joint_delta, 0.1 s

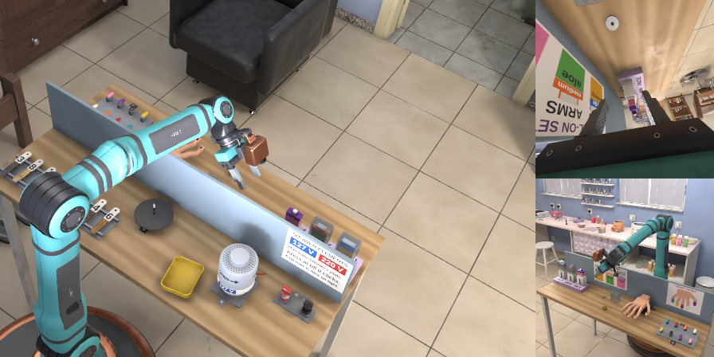R joints 6 -1 104 -41 79 98, 631 -201 162, -5 -64 -77, 100 -7 0, 58. Base. Camera -483 -758 1583, 61 27 -75, 53 -84 13

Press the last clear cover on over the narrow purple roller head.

R434507510534536572500 B500500500
